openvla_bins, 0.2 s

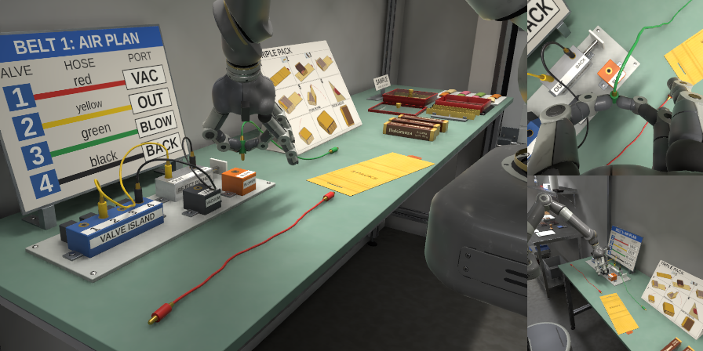R -39 -54 1005, -3 70 71, 100 -4 8, 6, tips 0 -17 159, 30 95 176, 0 12 161, -30 95 177. Camera 406, 1 -94 -34

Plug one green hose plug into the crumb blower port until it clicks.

125 120 137 159 113 129 0 128 128 128 128 128 128 128 128 128 128 128 128
